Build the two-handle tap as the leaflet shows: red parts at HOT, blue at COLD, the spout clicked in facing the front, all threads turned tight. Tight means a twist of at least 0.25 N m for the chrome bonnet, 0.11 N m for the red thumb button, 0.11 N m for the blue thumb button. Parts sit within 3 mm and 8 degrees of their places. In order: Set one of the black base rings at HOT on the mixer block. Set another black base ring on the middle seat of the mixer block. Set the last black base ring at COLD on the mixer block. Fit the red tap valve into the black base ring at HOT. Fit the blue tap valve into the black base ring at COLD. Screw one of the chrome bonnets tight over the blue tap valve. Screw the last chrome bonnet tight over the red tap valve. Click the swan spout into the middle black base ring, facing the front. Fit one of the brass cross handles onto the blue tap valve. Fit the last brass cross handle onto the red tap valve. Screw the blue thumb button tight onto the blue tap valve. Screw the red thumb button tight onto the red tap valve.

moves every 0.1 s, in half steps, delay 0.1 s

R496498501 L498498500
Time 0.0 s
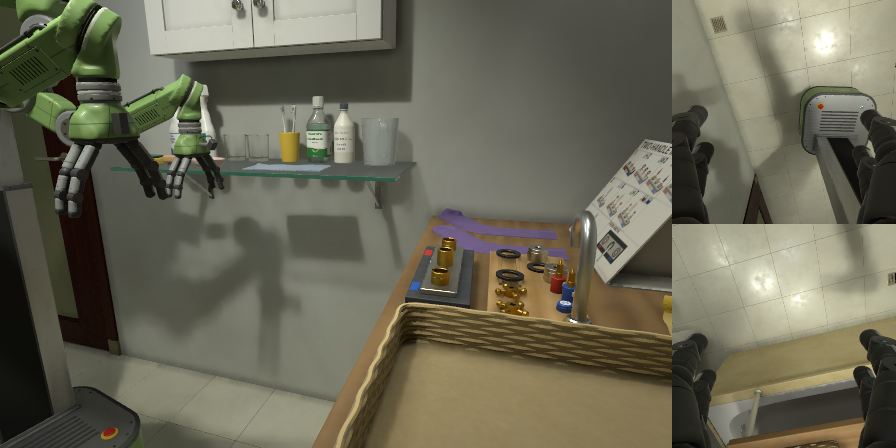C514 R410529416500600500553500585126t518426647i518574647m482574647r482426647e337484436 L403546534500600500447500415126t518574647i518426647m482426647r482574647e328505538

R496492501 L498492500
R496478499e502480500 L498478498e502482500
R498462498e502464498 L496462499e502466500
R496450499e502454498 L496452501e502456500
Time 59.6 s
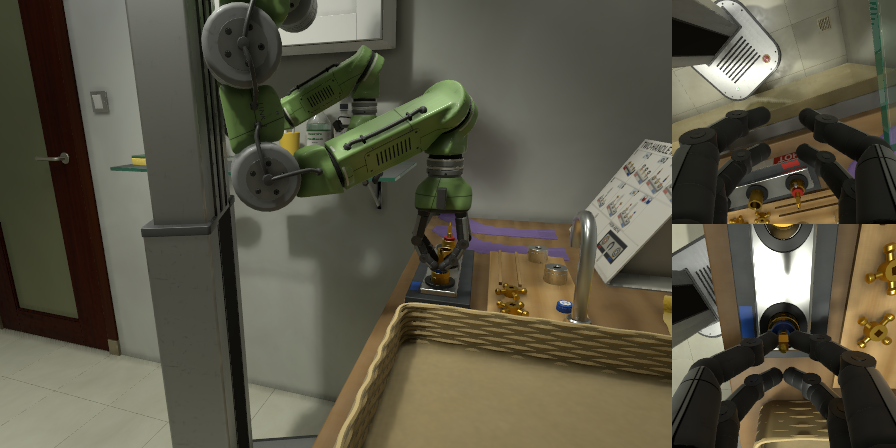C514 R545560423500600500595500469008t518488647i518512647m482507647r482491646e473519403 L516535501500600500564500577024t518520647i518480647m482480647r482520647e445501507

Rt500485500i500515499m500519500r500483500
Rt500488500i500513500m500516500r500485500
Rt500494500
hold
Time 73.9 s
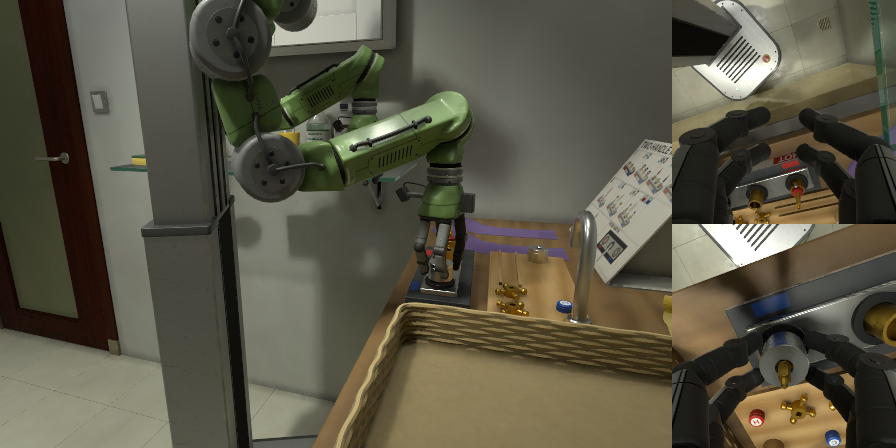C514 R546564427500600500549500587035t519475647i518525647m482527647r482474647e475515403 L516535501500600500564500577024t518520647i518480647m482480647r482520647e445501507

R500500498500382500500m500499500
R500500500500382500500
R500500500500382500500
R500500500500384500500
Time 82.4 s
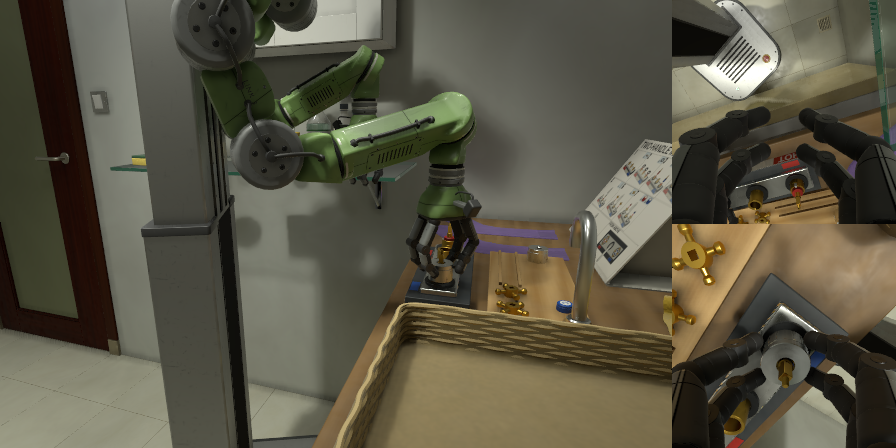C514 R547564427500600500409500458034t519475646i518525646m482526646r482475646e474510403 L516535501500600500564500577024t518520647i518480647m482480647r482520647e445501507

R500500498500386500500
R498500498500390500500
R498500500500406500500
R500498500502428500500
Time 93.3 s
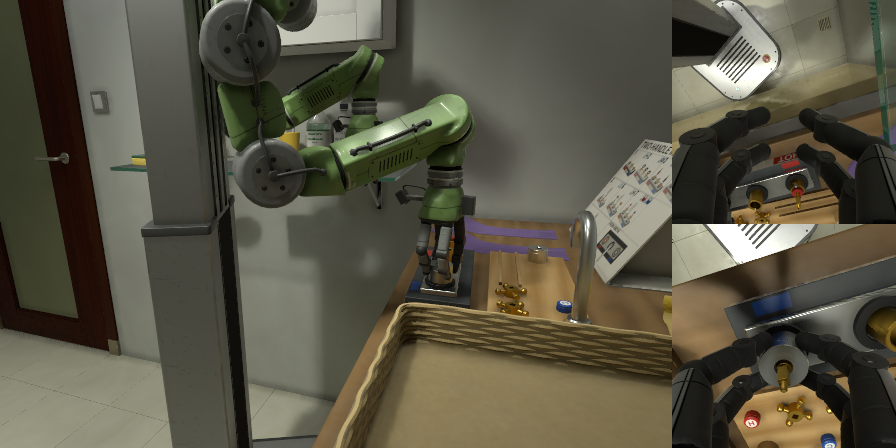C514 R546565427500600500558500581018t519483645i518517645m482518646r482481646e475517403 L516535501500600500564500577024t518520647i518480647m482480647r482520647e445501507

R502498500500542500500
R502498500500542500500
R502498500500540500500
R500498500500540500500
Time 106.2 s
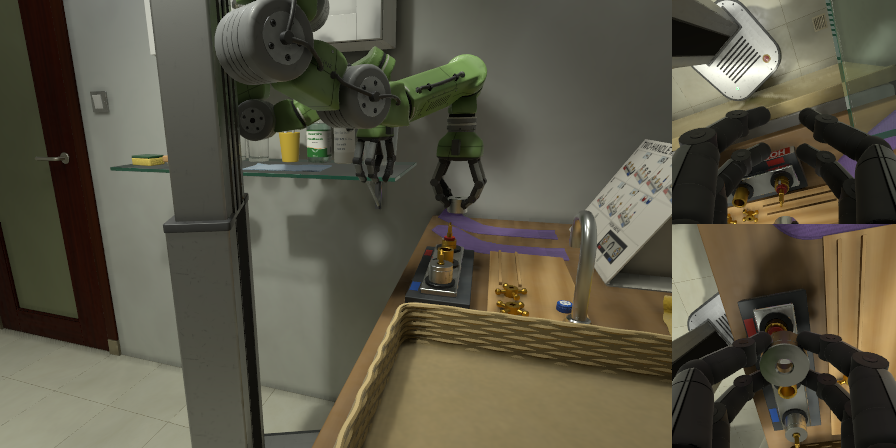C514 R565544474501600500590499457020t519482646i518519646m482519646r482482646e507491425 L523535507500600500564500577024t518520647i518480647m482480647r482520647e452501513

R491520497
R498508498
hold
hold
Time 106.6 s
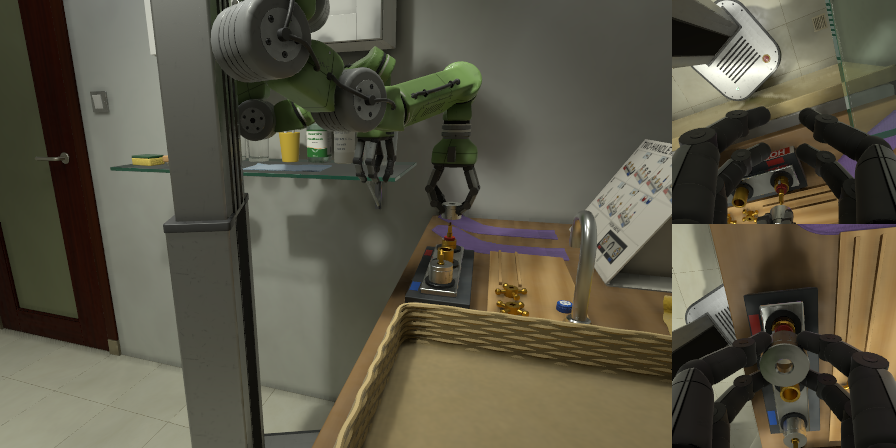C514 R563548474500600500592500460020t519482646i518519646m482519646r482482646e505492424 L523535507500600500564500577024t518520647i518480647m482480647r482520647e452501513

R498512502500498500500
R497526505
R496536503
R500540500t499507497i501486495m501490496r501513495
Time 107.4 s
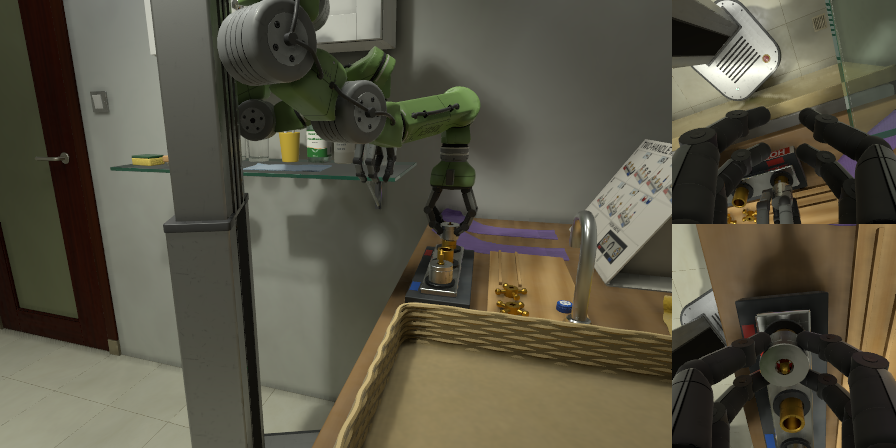C514 R563561475500600500592500461021t519482646i518519646m482519646r482482646e505497424 L523535507500600500564500577024t518520647i518480647m482480647r482520647e452501513

R498516498i501485494m501489496r501514495
Rt500508497i501486495m501489497r501513495
R498498502i501486495m501489497r501513496
Ri501486495m501489496r501513495
R498498502500504500500t499510497i501483494m501486495r501516494
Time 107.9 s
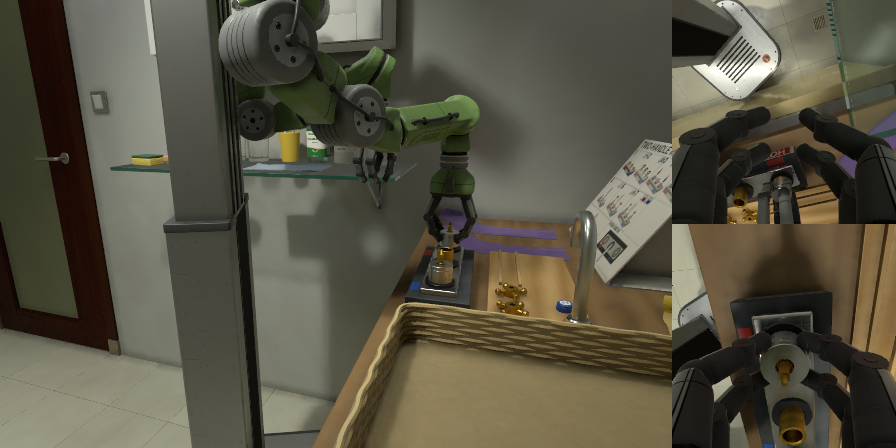C514 R563564475500600500592500461020t519482646i518519646m482520646r482482646e505498424 L523535507500600500564500577024t518520647i518480647m482480647r482520647e452501513

R498498502500528500500t499511496i501481492m501483494r501518493
R500498502500558500500i501480492m501483494r501519493
R500498502500586500500i501480492m501483494r501518493e502502502
R500498502500606500500i501480492m501483494r501518493
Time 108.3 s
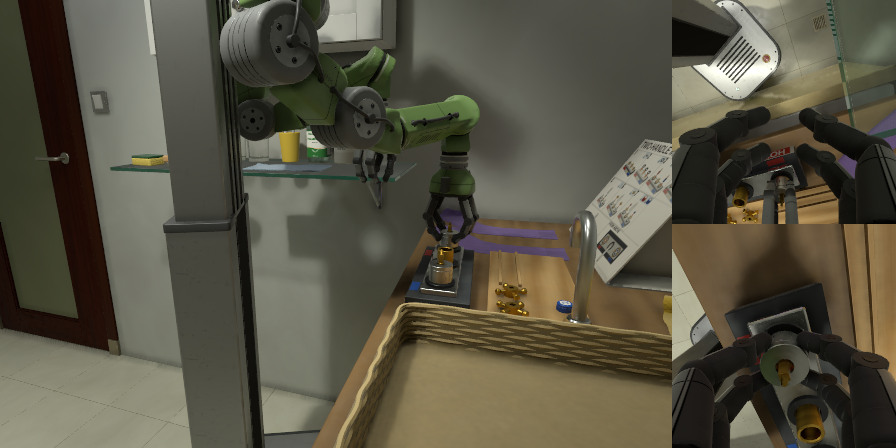C514 R563564475500600500578500437020t519483646i518519646m482519646r482482646e505499424 L523535507500600500564500577024t518520647i518480647m482480647r482520647e452501513

R500498502500614500500
R502498500500616500500
R502498500500616500500
R500498500500616500500
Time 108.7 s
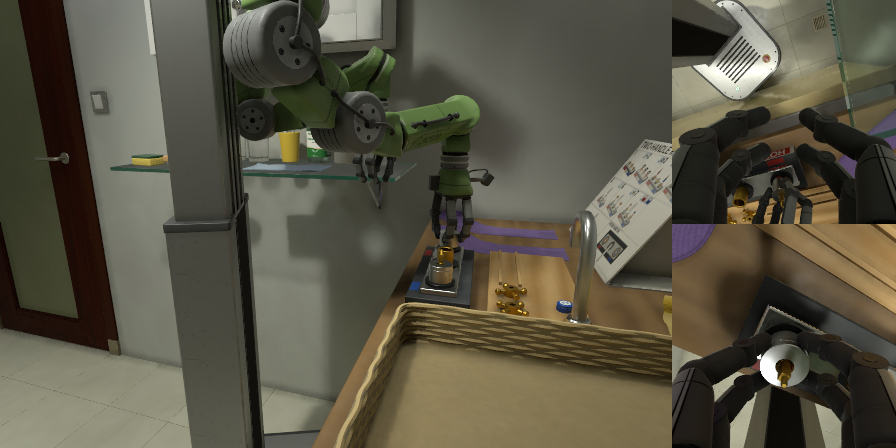C514 R563564475500600500506500400020t519483646i518519646m482519646r482482646e505501424 L523535507500600500564500577024t518520647i518480647m482480647r482520647e452501513

R500498500500618500500
R500498500498616500500
R500498500498614500500
R500498498500616500500
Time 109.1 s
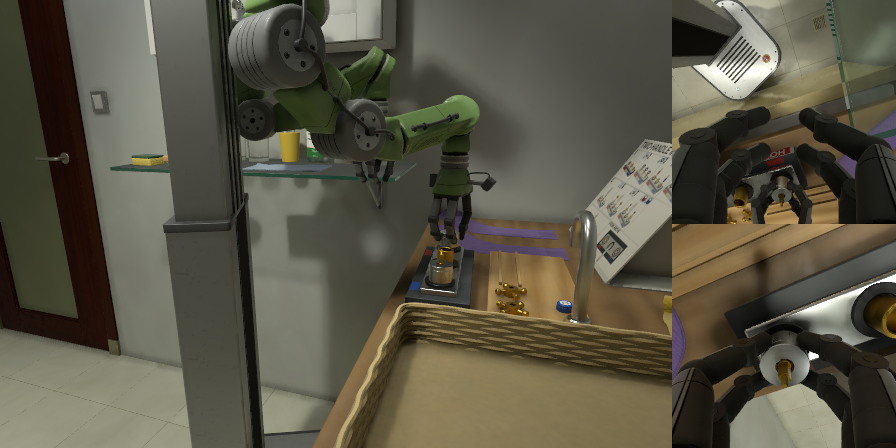C514 R563564475500600500429500430020t519483646i518519646m482519646r482482646e505504424 L523535507500600500564500577024t518520647i518480647m482480647r482520647e452501513

R500498498500616500500
R500498498500616500500
R500498498500616500500
R498498498500616500500
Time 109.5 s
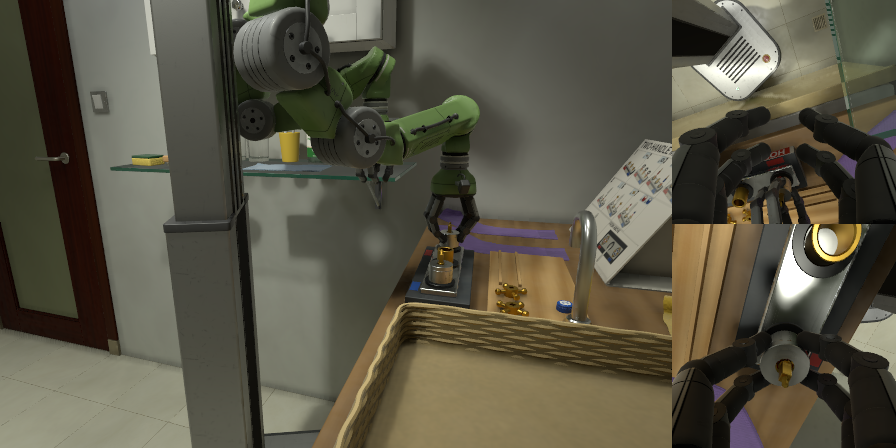C514 R563564474500600500400500507020t519483646i518519646m482519646r482482646e505507424 L523535507500600500564500577024t518520647i518480647m482480647r482520647e452501513

R498498498500614500500
R498498498500614500500
R498498498500616500500
R498498498500616500500
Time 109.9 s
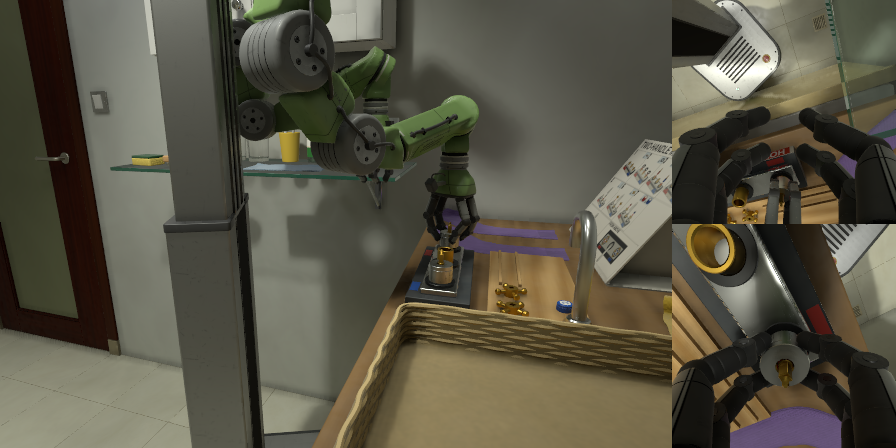C514 R563564474500600500439500580020t519483646i518519646m482519646r482482646e505509424 L523535507500600500564500577024t518520647i518480647m482480647r482520647e452501513

R498498500500616500500
R496498501500614500500
R496498501500616500500
R496498501500616500500
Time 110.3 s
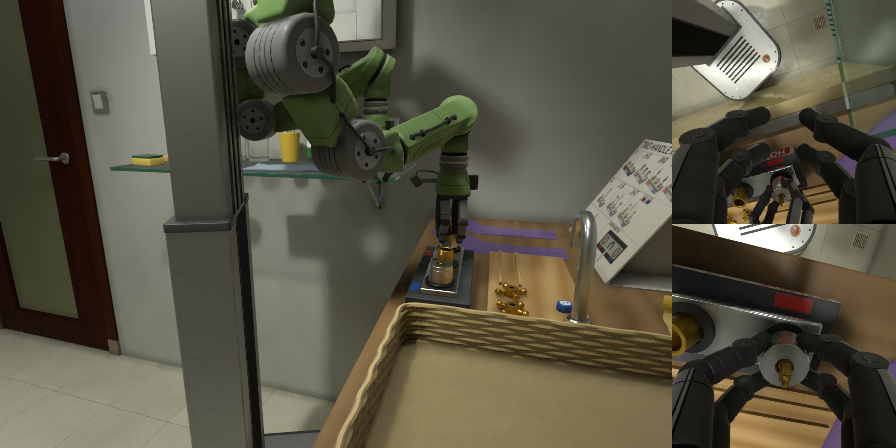C514 R563564474500600500520500598020t519482646i518519646m482519646r482482646e505512424 L523535507500600500564500577024t518520647i518480647m482480647r482520647e452501513

R498498500500614500500t499512495i501481492m501483493r501518492
R498498500500612500500i501481492m501483493r501518492
R498498500500596500500i501481492m501484493r501518492
R498498500502574500500i501481493m501484494r501518493
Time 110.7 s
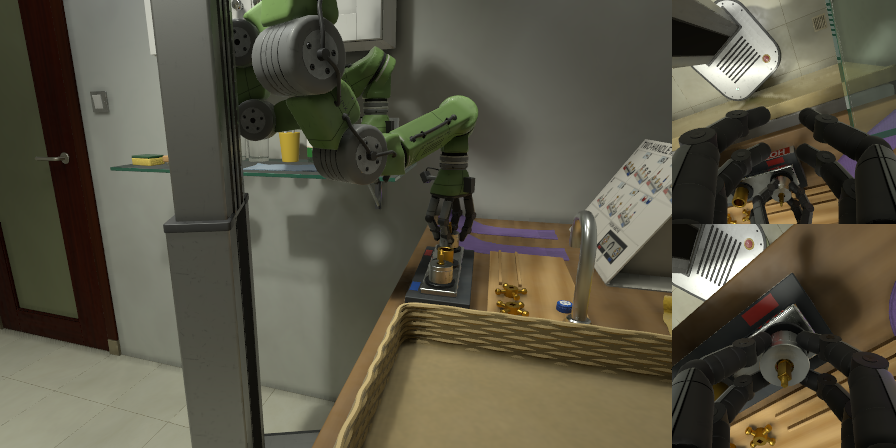C514 R563564474500600499585500552020t519482646i518519646m482519646r482482646e505513425 L523535507500600500564500577024t518520647i518480647m482480647r482520647e452501513

R498498500502544500500i501481492m501483494r501518493
Ri501481492m501483494r501518493
Ri501481492m501483494r501518493
Ri501481493m501483494r501518493
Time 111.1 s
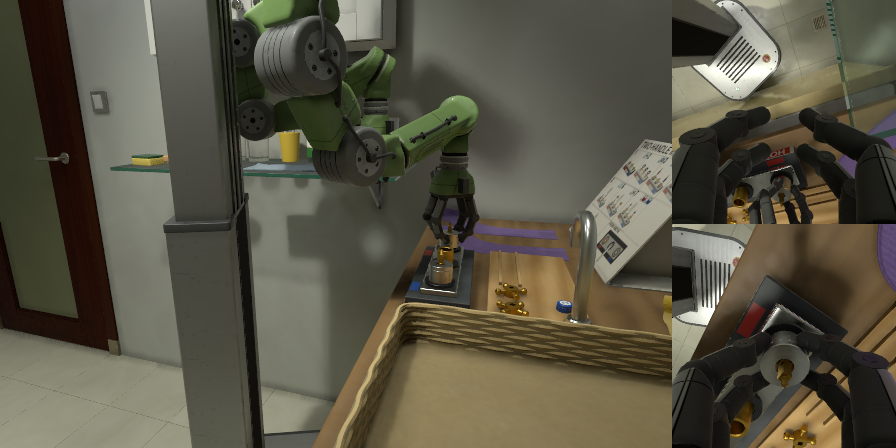C514 R562564474500600500596500527020t519483646i518519646m482519646r482482646e505514425 L523535507500600500564500577024t518520647i518480647m482480647r482520647e452501513

Rt500509497i501485495m501487496r501514495
R498498500500494500500t500503499i500495499m500496499r500505499
R498498500500484500500t500499500i500501500m500501500r500499500
R498498500500462500500t500499500m500501500r500499500
R498500500500438500500t500498500i500501500m500502500r500499500
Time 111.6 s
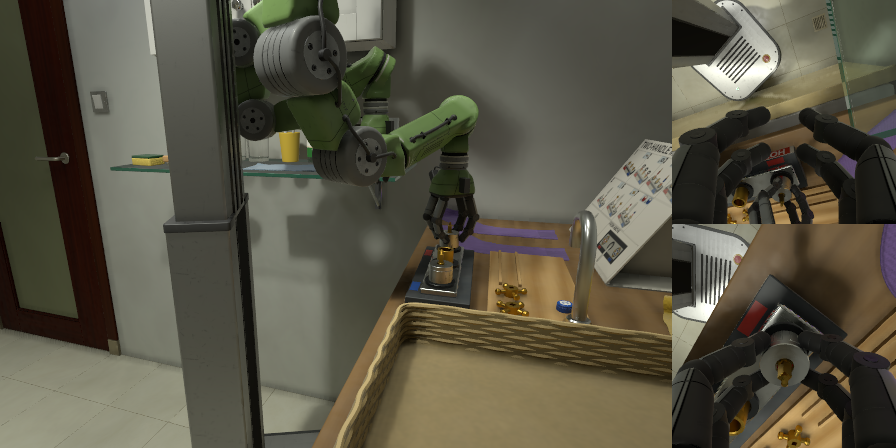C514 R562564474500600500593500536023t519481646i518521647m482521646r482480647e505514425 L523535507500600500564500577024t518520647i518480647m482480647r482520647e452501513

R498500500500412500500t500498500i500502500m500502500r500499500
R498500498500392500500t499496500i500504500m500503500r500497500
R500498498500382498500m500503500r500498499
R499500496500382498500t500498500
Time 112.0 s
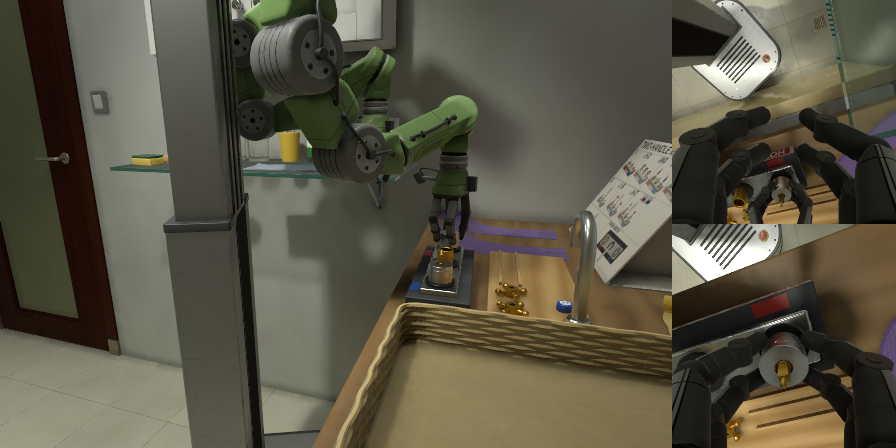C514 R562564475500600500559500581028t519479646i518522647m482523646r482477647e505513425 L523535507500600500564500577024t518520647i518480647m482480647r482520647e452501513

R500500498500382500500t500499500m500500499
R500500498500382500500t500499500m500500499r500499500
R500498500500380500500t500498500m500501500
R500498498500382500500i500501500m500501501r500499501
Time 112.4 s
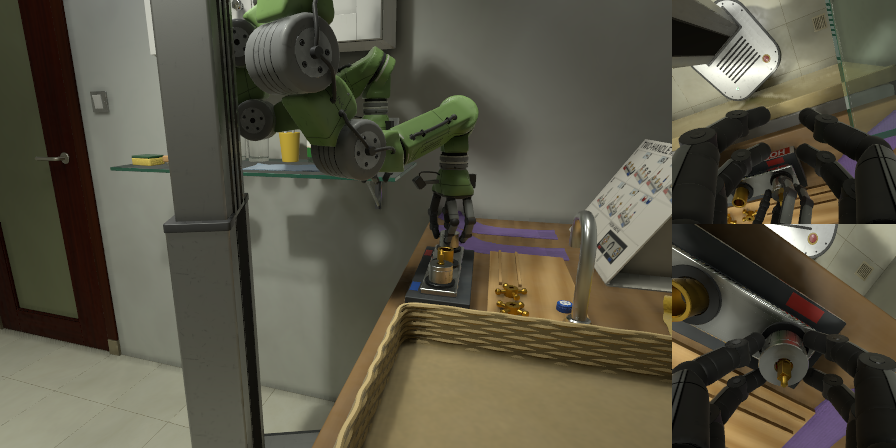C514 R563564474500600500466500594032t518476646i518525647m482524646r482476646e505511424 L523535507500600500564500577024t518520647i518480647m482480647r482520647e452501513

R500498498500382500500
R500500498500382500500
R498500500500380500500r500499500
R498498500500380500500
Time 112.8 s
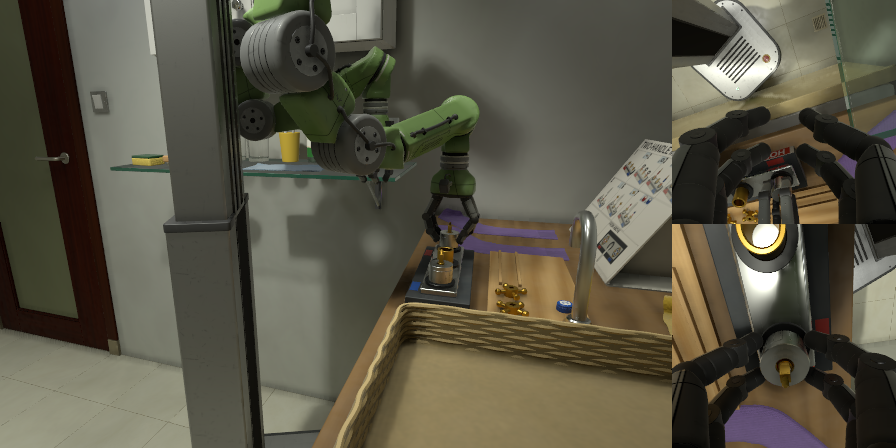C514 R563564474500600500406500534034t518475646i518525647m482525647r482475647e505509424 L523535507500600500564500577024t518520647i518480647m482480647r482520647e452501513

R500498500500382498500
R500500498500382500500
R498498500500382500500
R498498500500380500500
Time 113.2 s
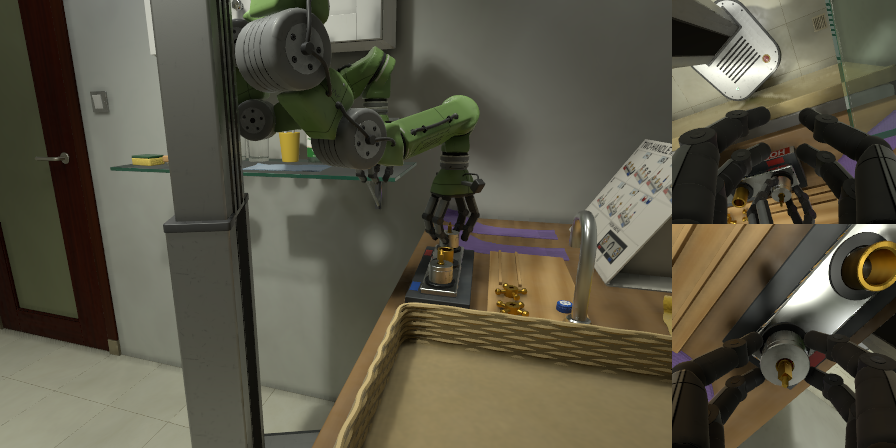C514 R563564474500600500414500450035t518475646i518525647m482525647r482474647e505507424 L523535507500600500564500577024t518520647i518480647m482480647r482520647e452501513

R498500498500382500500
R498498498502382500500
R500498498502382500500
R498500498500384500500
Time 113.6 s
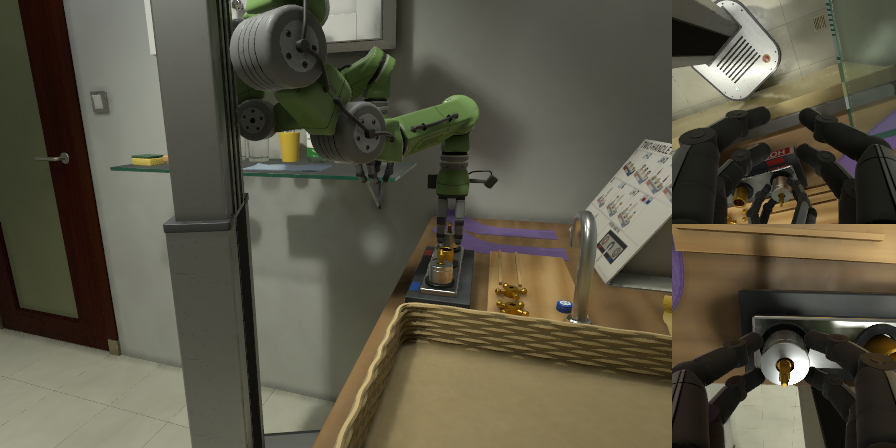C514 R563564475500600500483500401035t518475646i518525647m482525647r482474647e505505424 L523535507500600500564500577024t518520647i518480647m482480647r482520647e452501513

R498500500500400500500
R498500500500424500500
R500498498500456500500
hold
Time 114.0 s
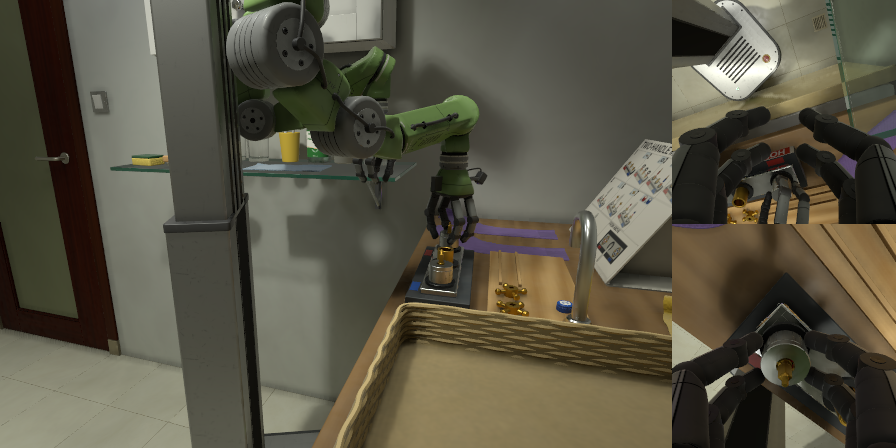C514 R563564475500600500547500412035t518475646i518525647m482525647r482474647e505503424 L523535507500600500564500577024t518520647i518480647m482480647r482520647e452501513

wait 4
R500500500
hold
hold
hold
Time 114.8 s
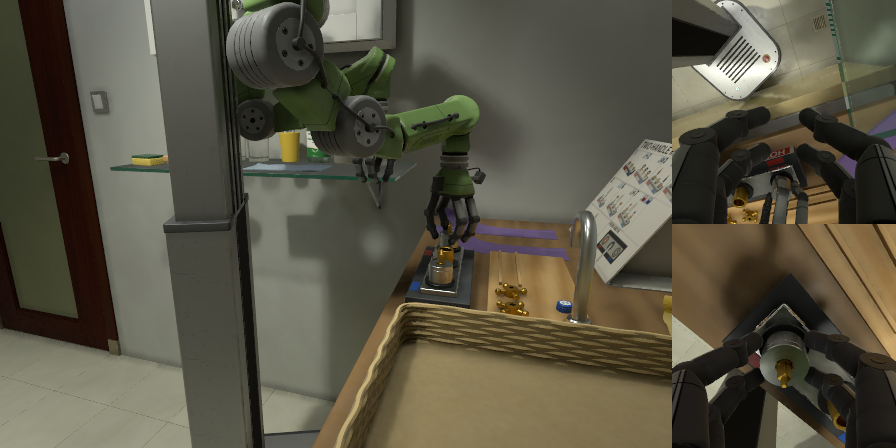C514 R563564475500600500549500413035t518475646i518525647m482525647r482474647e505503424 L523535507500600500564500577024t518520647i518480647m482480647r482520647e452501513

Rt500505500i500494500m500494500r500506500
Rt500510500i500488500m500489500r500512500
Rt500511500m500489500r500512500
Rt500500499i500497498m500496498r500503498
Rt500503497i500492495m500490495r500509495
